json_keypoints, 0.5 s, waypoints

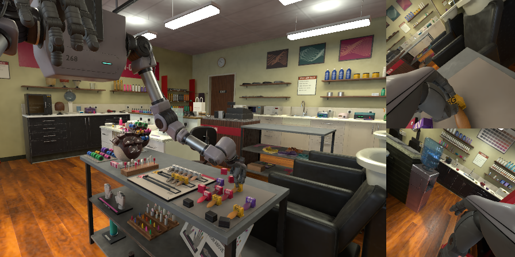R 541 -209 504, 6 12 -99, 100 3 7, 96, tips 15 -12 123, 26 105 124, 5 106 125, -16 106 122, -40 102 103. L 399 539 45, 0 0 -100, 0 -100 0, 12, tips 15 -31 124, 21 -58 125, 5 -59 125, -11 -40 65, -27 -38 59. Base. Camera 891 -312 431, -68 72 -13, 73 69 1
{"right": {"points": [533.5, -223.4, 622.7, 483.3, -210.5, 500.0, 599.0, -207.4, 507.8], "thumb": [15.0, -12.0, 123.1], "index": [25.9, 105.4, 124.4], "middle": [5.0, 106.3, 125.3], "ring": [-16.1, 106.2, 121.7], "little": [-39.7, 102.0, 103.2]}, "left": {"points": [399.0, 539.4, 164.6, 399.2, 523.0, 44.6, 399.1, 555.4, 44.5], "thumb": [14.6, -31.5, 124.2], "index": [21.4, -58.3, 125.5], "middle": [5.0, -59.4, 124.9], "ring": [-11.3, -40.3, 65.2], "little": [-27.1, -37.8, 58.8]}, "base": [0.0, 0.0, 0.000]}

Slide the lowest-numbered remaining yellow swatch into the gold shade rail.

{"right": {"points": [533.4, -223.4, 622.7, 483.2, -210.4, 499.9, 598.9, -207.3, 507.7]}, "left": {"points": [334.7, 510.3, 210.1, 339.3, 492.9, 91.0, 339.6, 512.9, 89.8], "thumb": [16.8, -52.5, 117.2], "index": [20.4, -46.6, 120.6], "middle": [5.0, -51.1, 121.4], "ring": [-11.4, -40.3, 59.1], "little": [-27.1, -37.8, 54.2]}}
